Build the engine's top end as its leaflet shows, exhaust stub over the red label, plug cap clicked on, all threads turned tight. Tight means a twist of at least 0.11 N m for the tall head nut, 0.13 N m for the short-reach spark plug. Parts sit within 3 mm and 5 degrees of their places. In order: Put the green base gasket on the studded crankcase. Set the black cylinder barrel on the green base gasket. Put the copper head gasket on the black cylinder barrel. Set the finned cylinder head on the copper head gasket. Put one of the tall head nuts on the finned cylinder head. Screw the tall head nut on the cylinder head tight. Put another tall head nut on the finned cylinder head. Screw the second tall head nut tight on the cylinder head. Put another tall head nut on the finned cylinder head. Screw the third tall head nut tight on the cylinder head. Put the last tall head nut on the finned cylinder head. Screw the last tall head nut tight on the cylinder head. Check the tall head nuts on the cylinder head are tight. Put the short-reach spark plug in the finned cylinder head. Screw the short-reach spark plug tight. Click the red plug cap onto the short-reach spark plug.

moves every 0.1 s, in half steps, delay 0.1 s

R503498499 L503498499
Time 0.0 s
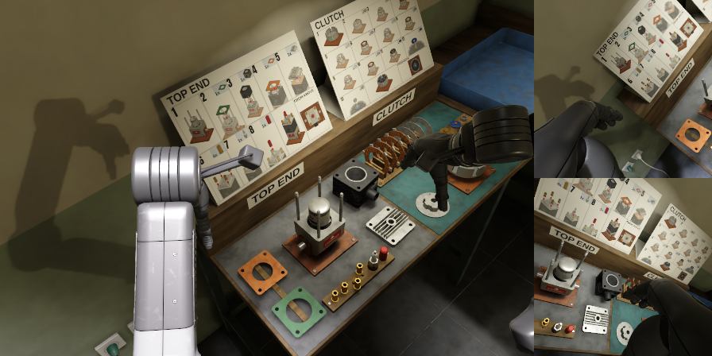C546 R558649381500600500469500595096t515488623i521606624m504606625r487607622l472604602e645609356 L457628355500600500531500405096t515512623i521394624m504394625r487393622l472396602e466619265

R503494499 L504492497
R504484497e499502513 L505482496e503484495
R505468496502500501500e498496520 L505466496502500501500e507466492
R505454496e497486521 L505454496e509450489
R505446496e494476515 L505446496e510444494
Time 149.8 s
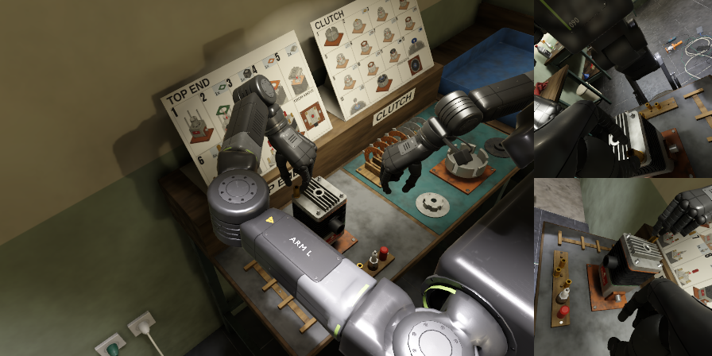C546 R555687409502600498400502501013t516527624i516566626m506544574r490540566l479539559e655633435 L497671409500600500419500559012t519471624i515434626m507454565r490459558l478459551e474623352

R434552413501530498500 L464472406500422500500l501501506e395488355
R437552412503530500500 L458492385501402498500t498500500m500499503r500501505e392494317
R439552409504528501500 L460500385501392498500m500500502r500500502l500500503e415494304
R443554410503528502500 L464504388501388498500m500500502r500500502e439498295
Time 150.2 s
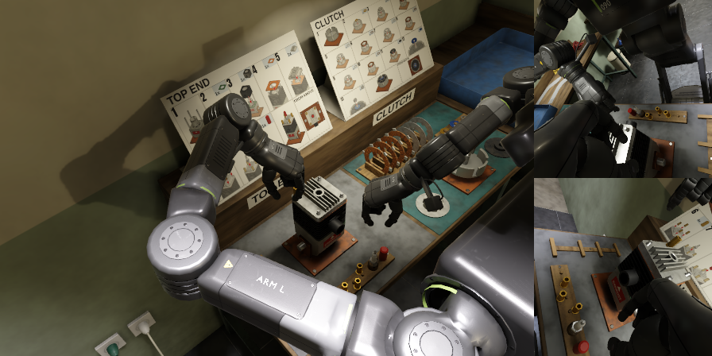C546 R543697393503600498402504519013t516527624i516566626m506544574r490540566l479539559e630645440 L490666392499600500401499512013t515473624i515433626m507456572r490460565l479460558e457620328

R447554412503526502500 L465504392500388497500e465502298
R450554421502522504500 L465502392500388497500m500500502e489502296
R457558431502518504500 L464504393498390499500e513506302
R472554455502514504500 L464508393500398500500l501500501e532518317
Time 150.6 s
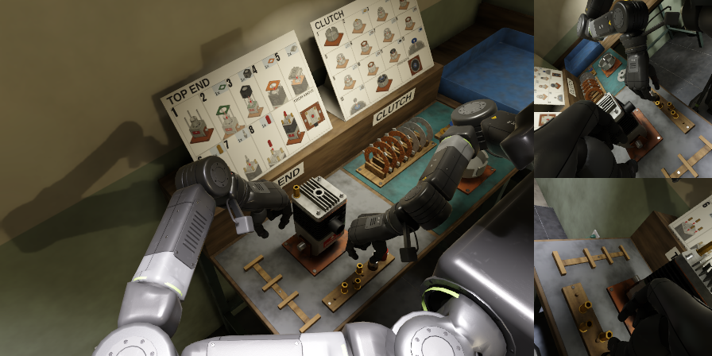C546 R532708377501600499406502534013t516527624i516566626m506544574r490540566l479539559e605661434 L483667372500600500418500443013t515473624i515433626m507457574r490460566l478461559e449619290

R489542479 L469512400500412500500e545526339
R501524496 L480522428500436500500e539524388
R504510501 L491530463498460499500
L497524490498482499500
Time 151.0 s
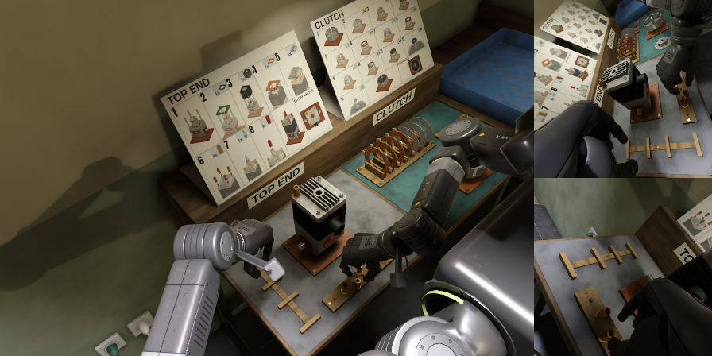C546 R529715373500600500408500539013t516527624i516566626m506544574r490540566l479539559e598670429 L477670355500600500458500409013t515473624i515433626m507457574r490460566l479461560e456623259

R500500503
hold
hold
hold
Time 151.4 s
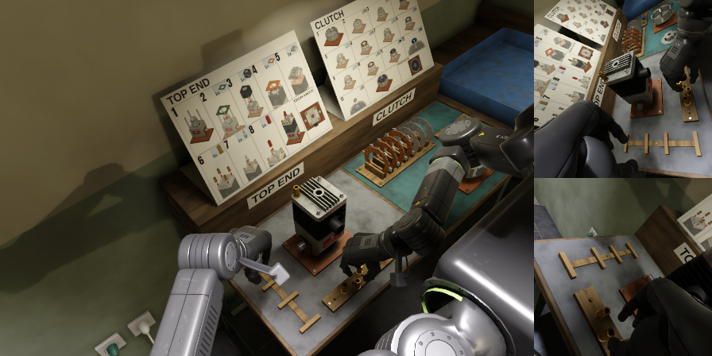C546 R529715373500600500408500539013t516527624i516566626m506544574r490540566l479539559e598670429 L477673355501600500463500407013t515473624i515433626m507457574r490460566l479461560e457624256

hold
hold
R503498502 L503498505
hold
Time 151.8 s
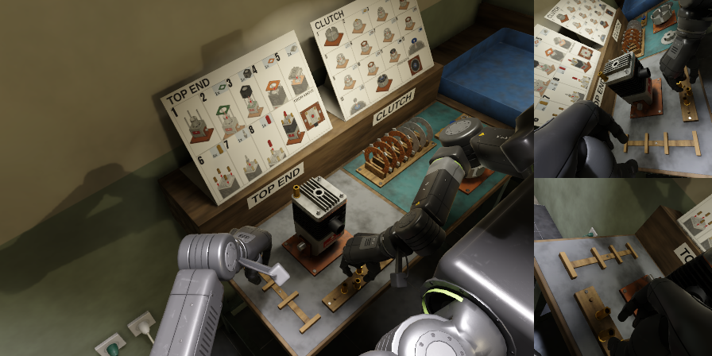C546 R529715373500600500408500539013t516527624i516566626m506544574r490540566l479539559e598670429 L477673354500600500463500407013t515473624i515433626m507457574r490460566l479461560e457624256

R503500502
hold
R504500501500502500500
R503498500
R503500500
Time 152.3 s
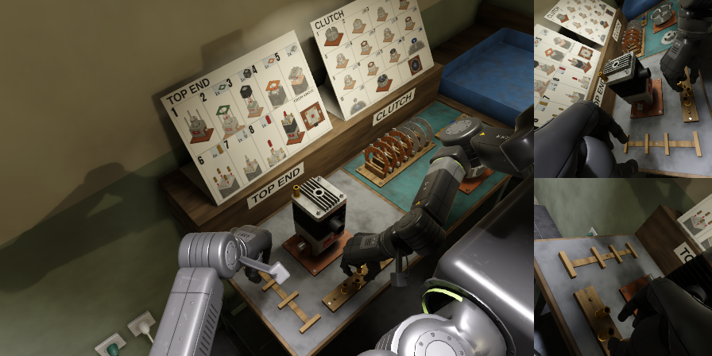C546 R530715373500600500408500539013t516527624i516566626m506544574r490540566l479539559e599670429 L477673355500600500463500407013t515473624i515433626m507457574r490460566l479461560e457624257

R503508500
R503518500
R503526500
R502528501
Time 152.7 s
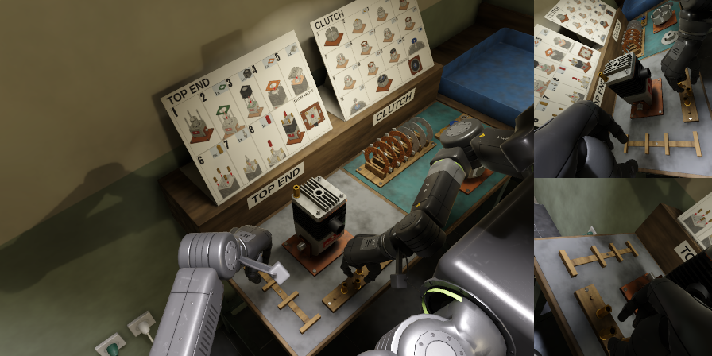C546 R530717373500600500408500539013t516527624i516566626m506544574r490540566l479539559e599671428 L477673355500600500463500407013t515473624i515433626m507457574r490460566l479461560e457624257

R502524501
R502514501
hold
hold
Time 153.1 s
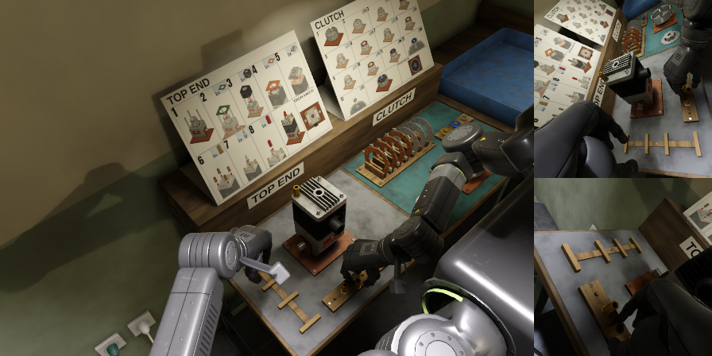C546 R530722373500600500408500539013t516527624i516566626m506544574r490540566l479539559e600673427 L477673355500600500463500407013t515473624i515433626m507457574r490460566l479461560e457624257

hold
Rt499504500i500494500
Rt499505500
Ri500493500
Rt500505500i500493500
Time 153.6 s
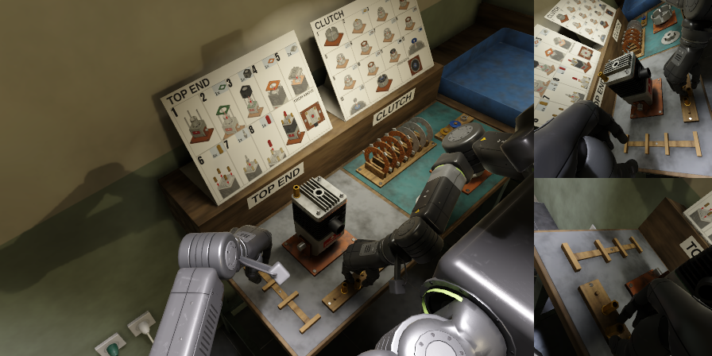C546 R530722373500600500408500539007t515531624i516561626m506544574r490540566l479539559e600673427 L477673355500600500463500407013t515473624i515433626m507457574r490460566l479461560e457624257

Rt500504500i500493500
Rt500502500i500496500
Rt501505498i501493497m500500499
Rt501511496i502489495m500500497r500500497l500500498
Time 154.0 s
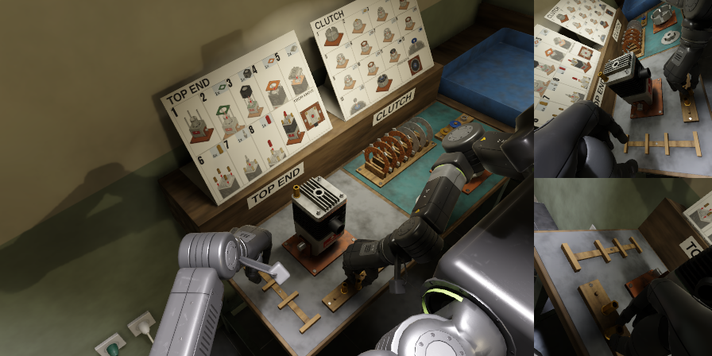C546 R530722373500600500408500539003t515532625i516557627m506544574r490540566l479539559e600673427 L477673355500600500463500407013t515473624i515433626m507457574r490460566l479461560e457624257

Rt502516495i503485494
Rm500500497r500500497l501500497
R503496500m500500497r500500497l501501497
R503486500m500500497
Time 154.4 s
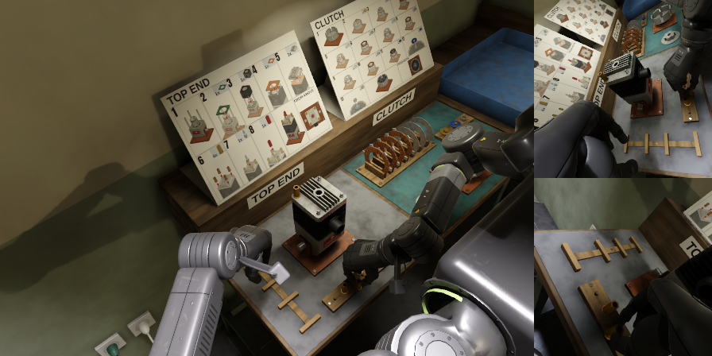C546 R530722373500600500408500539001t515534624i517557626m506544571r490540563l479539557e600673427 L477673355500600500463500407013t515473624i515433626m507457574r490460566l479461560e457624257

R502468501500494500500m500500497r500500497l500500498
R502446501500480500500m500500497r500500497l500500498
R502426501500456500500
R502408501500424500500m500500497r500501497l500501498e518396558
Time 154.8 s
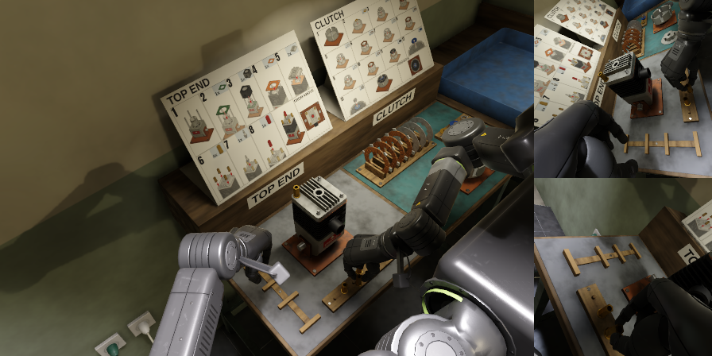C546 R530715373500600500405500532001t515534624i517557626m506544567r490540559l479540554e600670429 L477673355501600500463500407013t515473624i515433626m507457574r490460566l479461560e457624257

R500402503500402500500e528368562
R501408506498392499500m500500497l500501498
R502420507498396499500
R499430512497404500500m500501498r499501499l500501499e511372524
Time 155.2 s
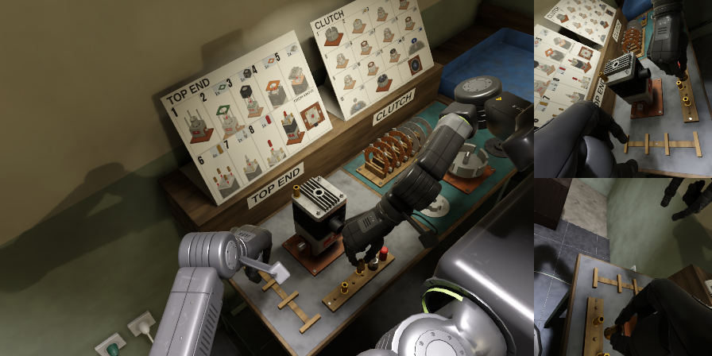C546 R530699374501600501404501471001t515534624i517557626m506544564r490541557l478541552e604649439 L477673355500600500462500407013t515473624i515433626m507457574r490460566l479461560e457624257

R497440513497414500500e503404512
R496446518497418500500e490432503
R497450520497416500500t503514495r500502499e481464498
R496454525498416499500
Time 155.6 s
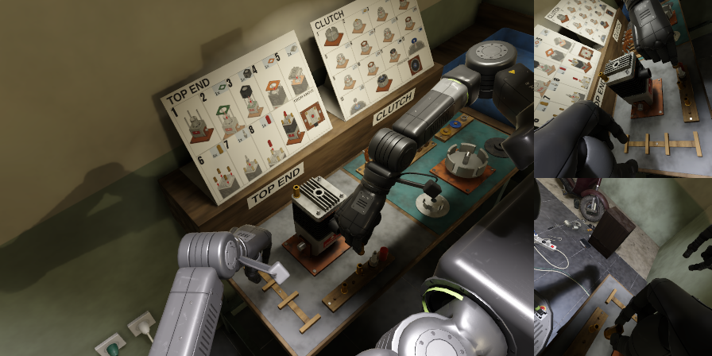C546 R529688376500600501434501425002t515534624i517556626m506545563r490542556l478541551e605629442 L477673355500600500462500407013t515473624i515433626m507457574r490460566l479461560e457624257

R495448529497410500500
R496448538498398499500
R495450549500386500500e423498478
R492452559500380500500e409484470
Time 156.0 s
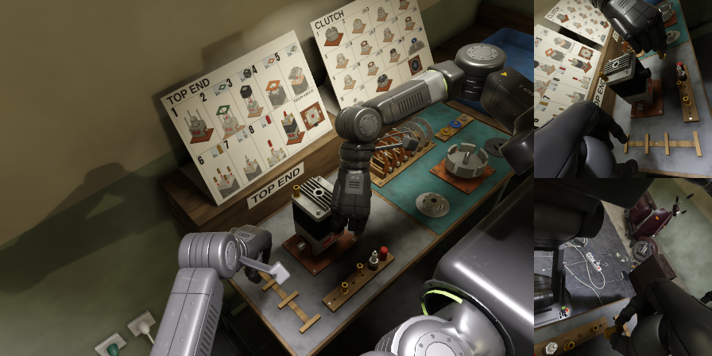C546 R528678382500600500489500401002t516534624i517557626m506545563r490543556l478542551e598629441 L477673355500600500463500407013t515473624i515433626m507457574r490460566l479461560e457625257

R487456569500376500500e407476463
R486460576501376498500e405472456
R487462581501380498500e417438453
R490474578501396498500e438418456
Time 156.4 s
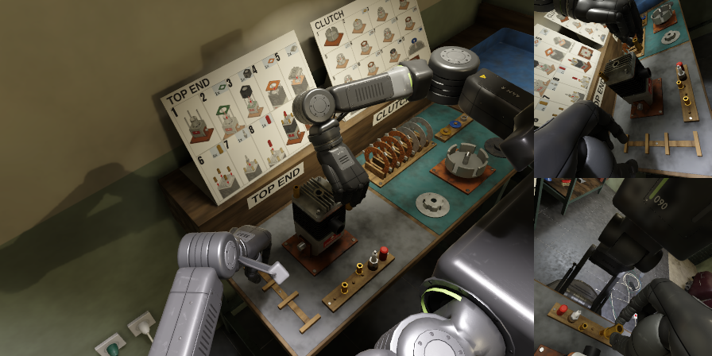C546 R525670395499600499563500423002t516534624i517557626m506545563r490543556l478542551e581626435 L477673355501600500463500407013t515473624i515433626m507457574r490460566l479461560e457624257

R493490568503416500500e454424461
R497508543503444500500e469448471
R501522521503468500500e481478482
R502518507503486500500e489496491
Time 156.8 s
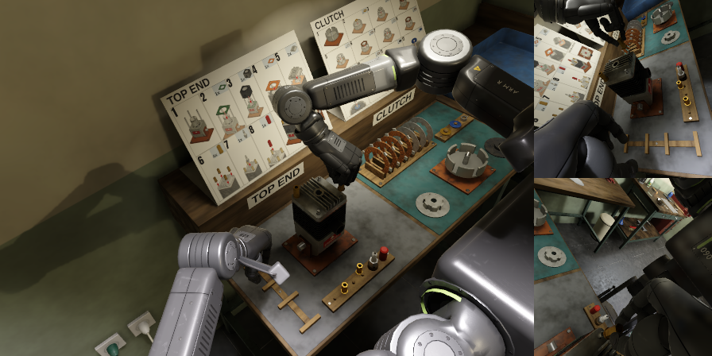C546 R523669406500600499592500462002t516534624i517557626m506545563r490543556l478542551e573613428 L477673355501600500462500407013t515473624i515433626m507457574r490460566l479461560e457624257

hold
hold
hold
R506502499498500499500
R507506498498500496500
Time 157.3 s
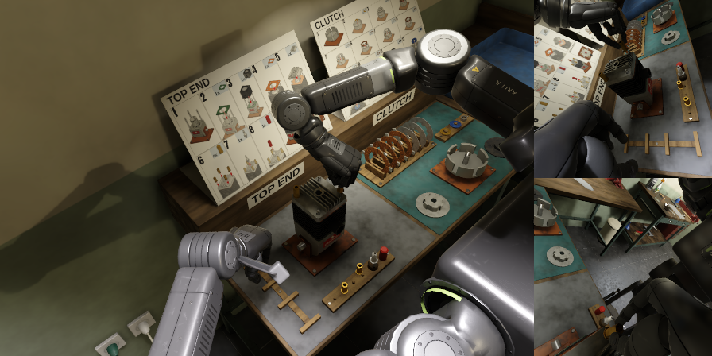C546 R523671406500600500594500465002t516534624i517557626m506545563r490543556l478542551e571613427 L477673355501600500462500407013t515473624i515433626m507457574r490460566l479461560e457624257

R507506498
R504504498498500499500
R503504500
R503506500
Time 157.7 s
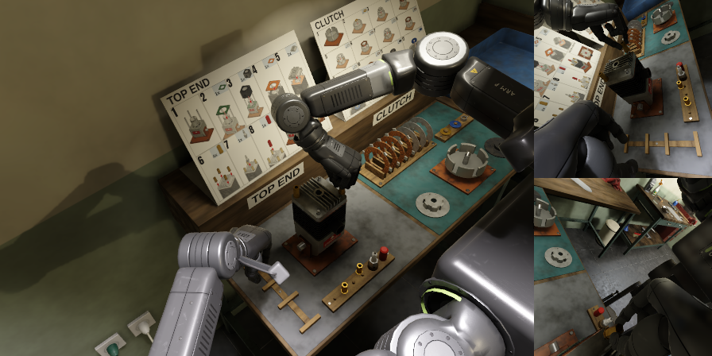C546 R523672406502600498594498466002t516534624i517557626m506545563r490543556l478542551e571614427 L477673355501600500463500407013t515473624i515433626m507457574r490460566l479461560e457624257

R503506500
R503506500
R503506500
hold
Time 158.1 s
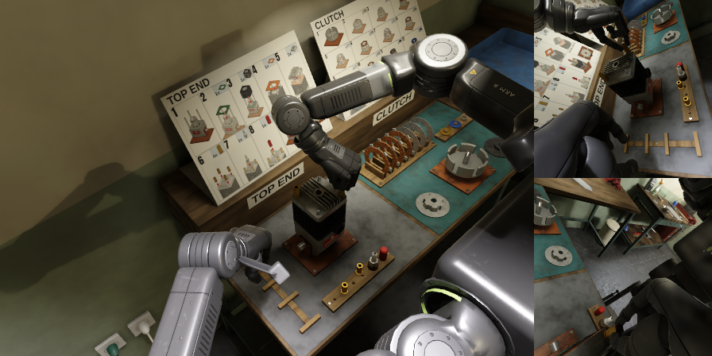C546 R523674406502600498594498465002t516534624i517557626m506545563r490543556l478542551e571615427 L477673355501600500463500407013t515473624i515433626m507457574r490460566l479461560e457624257

R503502500500506500500
R504498501500514500500
R504498501500532500500
R504498501500552500500e523502516
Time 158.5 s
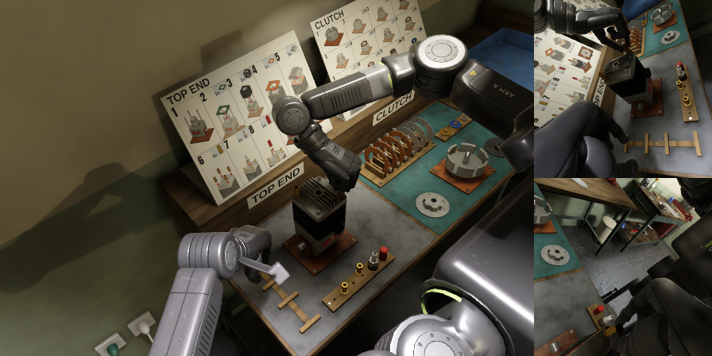C546 R523674406502600498592498460002t515534624i517557626m506545563r490543556l478542551e571615427 L477673355501600500463500407013t515473624i515433626m507457574r490460566l479461560e457624257

R503500500500584500500t504514496
R503498500500608500500e564500538
R503500500500624500500
R503498500500628500500e602490545
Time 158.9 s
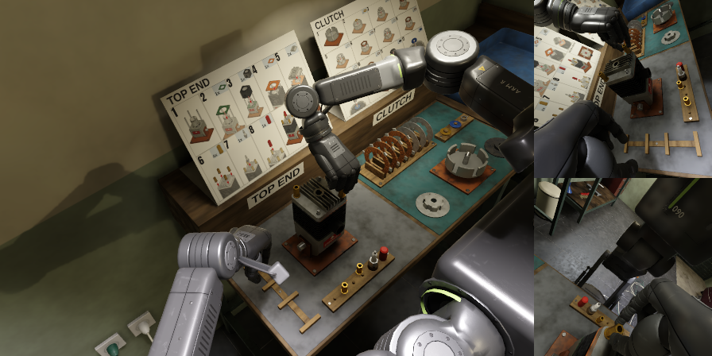C546 R523674406501600498557498418002t515534624i517556626m506545562r490543556l478542551e578616432 L477673355501600500462500407013t515473624i515433626m507457574r490460566l479461560e457624257

R503500500499630502500
R503498500500630503500e613472530
R502500501500632503500
R503500500499628502500e598442505
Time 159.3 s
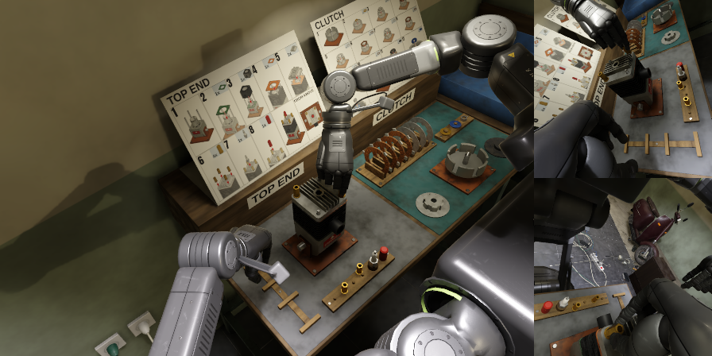C546 R523674406499600499476499403002t516534624i517556626m506545562r490543556l478542551e598614440 L477673355501600500462500407013t515473624i515433626m507457574r490460566l479461560e457624257

R503498500499618502500
R503498500499608502500e542396472
R503500500500588503500
R503498500500558503500
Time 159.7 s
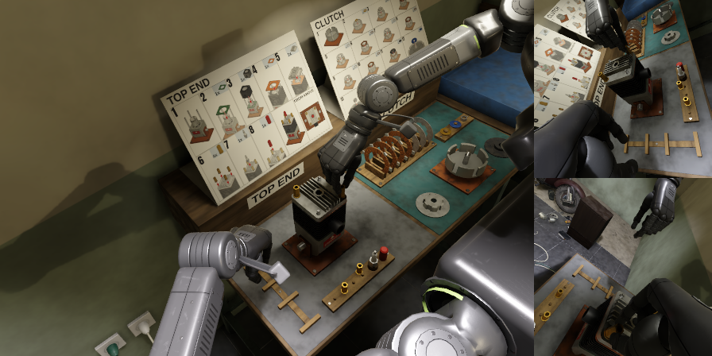C546 R523675406498600499416498445002t516534624i517556626m506545562r490543556l478542551e612601439 L477673355501600500463500407013t515473624i515433626m507457574r490460566l479461560e457624257

R503498500500534500500
R503500500500522500500
R503500500500520500500
R503498500500520500500
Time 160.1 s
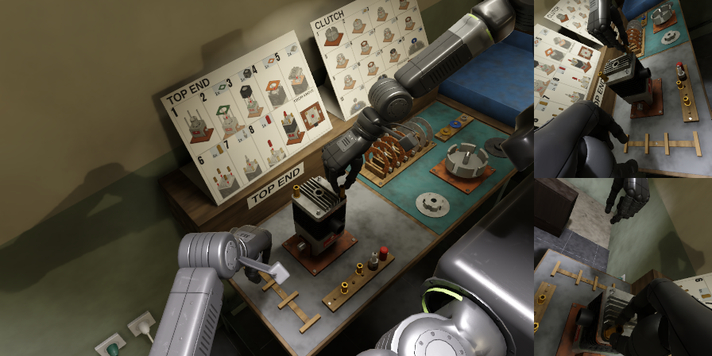C546 R523675406497600500406498467002t516534624i517556626m506545562r490543556l478542551e610586432 L477673355501600500463500407013t515473624i515433626m507457574r490460566l479461560e457624257

R503498500500520500500
R503500500502520501500e470452457
R503498500502520501500e474458459
R504500498500518500500e481472470
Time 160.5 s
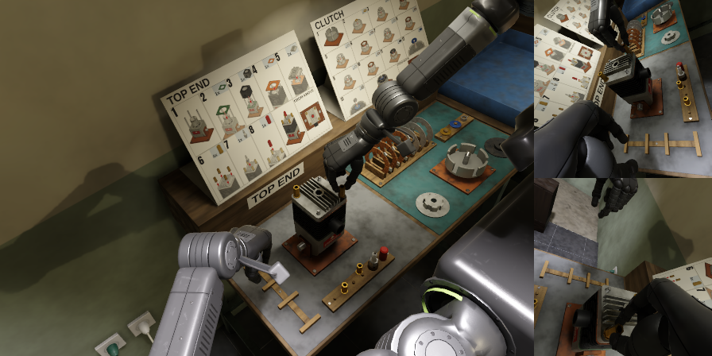C546 R523675406497600501402497479002t516534624i517556626m506545562r490543556l478542551e605577424 L477673355501600500462500407013t515473624i515433626m507457574r490460566l479461560e457624257

R504500501498518499500e486482482
R503500500498520499500e499500502
R503498500500520500500t505515495
R503500500500530500500
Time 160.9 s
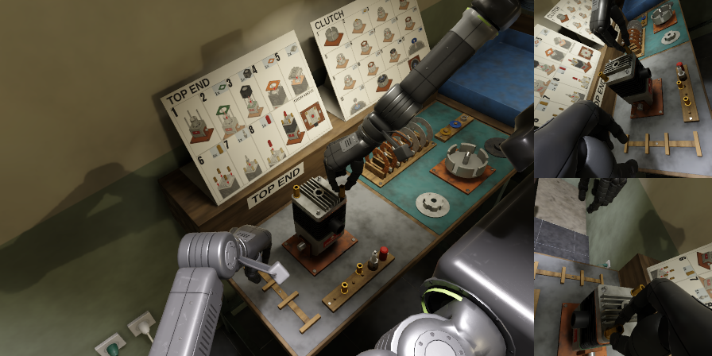C546 R523675406498600501400498491002t515534624i517556626m506545562r490543556l478542551e603573420 L477673355501600500463500407013t515473624i515433626m507457574r490460566l479461560e457624257

R503500500500554500500
R503500500500578500500e500554538
R502498501499600502500
R502498501502614501500e424504484
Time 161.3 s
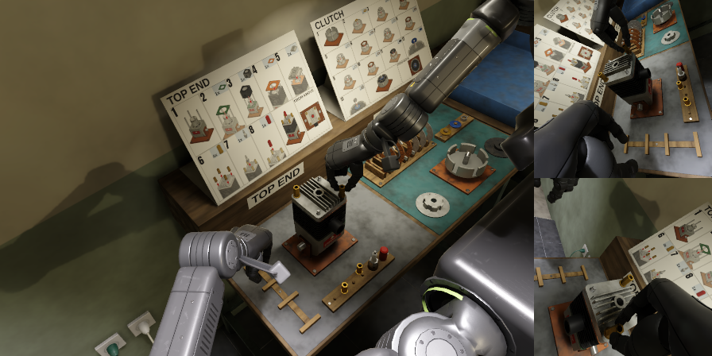C546 R523675407499600502404498527002t516534624i517557626m506545562r490543556l478542551e607582429 L477673355500600500462500407013t515473624i515433626m507457574r490460566l479461560e457624257

R503498500502626501500e394490463
R502498501502630501500e386508464
R502498501500630500500e397554488
R502500501500630500500e405568492
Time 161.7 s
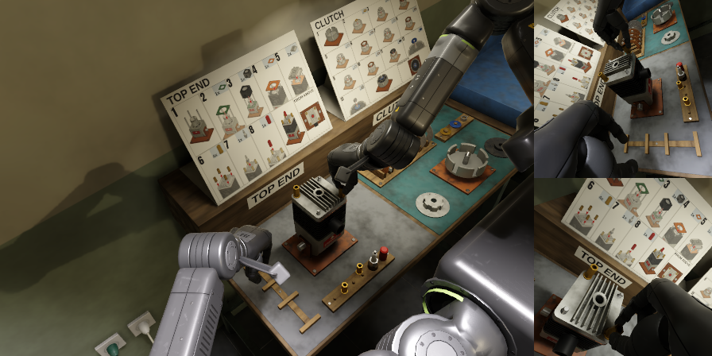C546 R523675407499600503452497588002t516533624i517556626m506545562r490543556l478542551e591583424 L477673355500600500463500407013t515473624i515433626m507457574r490460566l479461560e457624257

R504500501498632499500
R504498501500632497500e418526462
R503498500500618497500
R503498500500592497500
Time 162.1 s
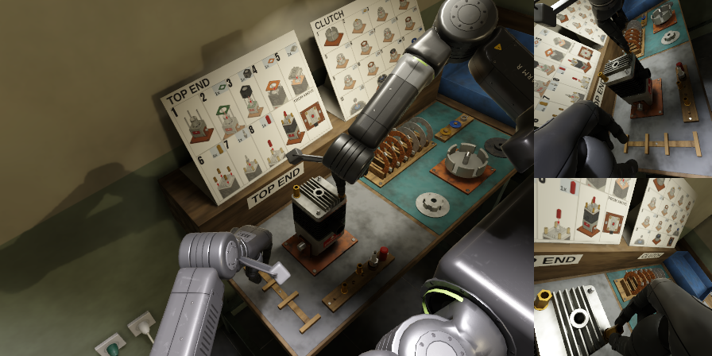C546 R524675407501600502533498594002t516533624i517556626m506545562r490543556l478542551e575592421 L477673355500600500463500407013t515473624i515433626m507457574r490460566l479461560e457624257

R503498500498562499500
R503498500498532499500
hold
hold
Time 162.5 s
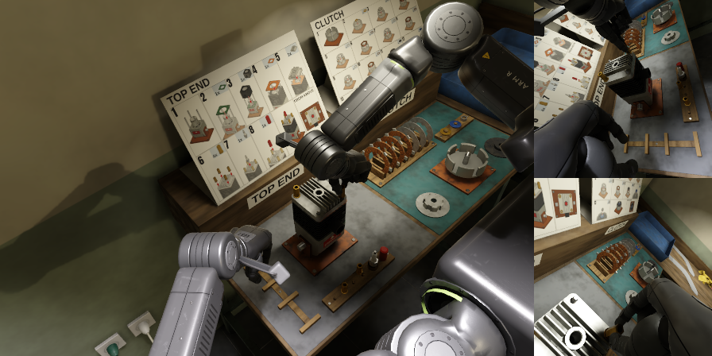C546 R524675406502600502565497576002t516534624i517556626m506545562r490543556l478542551e569595418 L477673355500600500462500407013t515473624i515433626m507457574r490460566l479461560e457624257

hold
R502498501498498499500t502507498i500493498
R503498502498494499500t499500500i500499500
R503498502499480502500t500499500i500501500e506492499
R503498502499460502500t501498500i501501500
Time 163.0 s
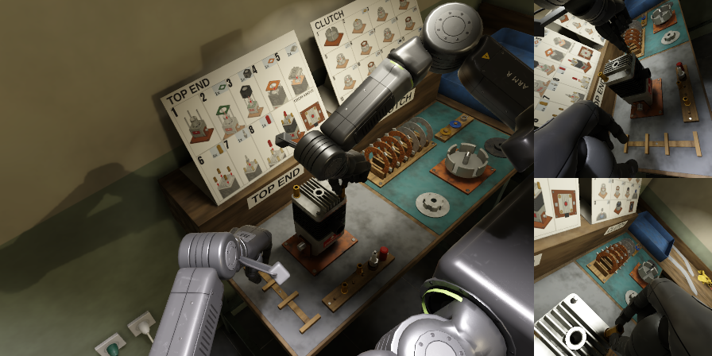C546 R523675406503600502564497577003t515533624i516557626m506545562r490543556l478542551e569595418 L477673355500600500462500407013t515473624i515433626m507457574r490460566l479461560e457624257

R502500501500426500500t501498500i500502500
R502498501500394500500t501498500i500503500e546472519
R500498500502374501500t500496500i499507499m500499504r500498504l500500502
R500496503502368501500t500497500i499505499l500499503
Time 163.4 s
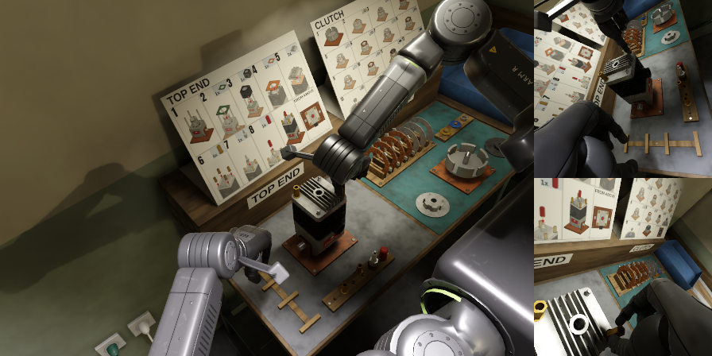C546 R523675407501600502527497596007t516530625i517559626m506545562r490543556l478542551e574592420 L477673355501600500463500407013t515473624i515433626m507457574r490460566l479461560e457624257

R500498500502368501500t499499500m500499508r500498507l501498506e597490548
R499498502502368501500t499501500i499501500m500500505r500500504
R498498499503368502500t499502500m500500503r500500504l500500503e618508547
R498498499503370502500m500500502l500500502
